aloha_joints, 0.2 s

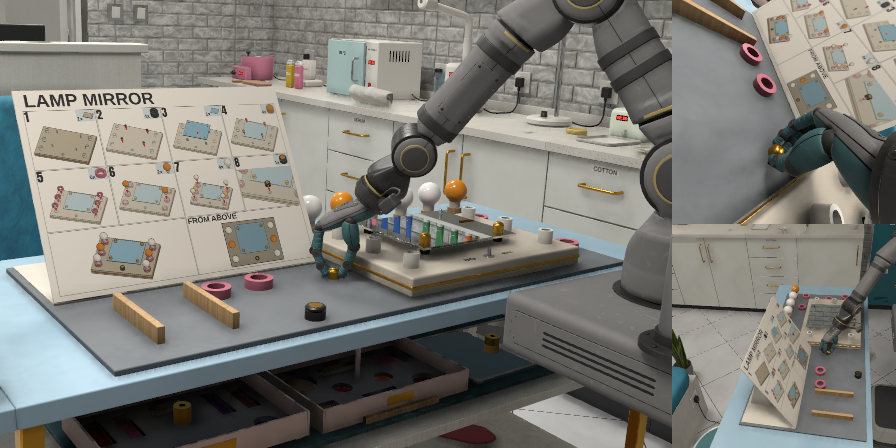R joints -23 27 10 116 -27 1 21, 447 264 864, 0 0 -100, 80 60 0, 12, tips 13 28 104, 20 52 106, 5 52 105. Torso joints 537. Base. Camera -549 951 1234, 80 -55 -24, -56 -83 4
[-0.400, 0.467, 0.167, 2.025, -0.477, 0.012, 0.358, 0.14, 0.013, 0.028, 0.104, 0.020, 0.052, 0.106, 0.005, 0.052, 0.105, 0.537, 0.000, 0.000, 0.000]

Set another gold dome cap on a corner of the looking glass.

[-0.239, 0.381, 0.338, 2.018, -0.454, 0.128, 0.317, 0.00, 0.013, 0.033, 0.103, 0.020, 0.049, 0.105, 0.005, 0.049, 0.103, 0.538, 0.000, 0.000, 0.000]
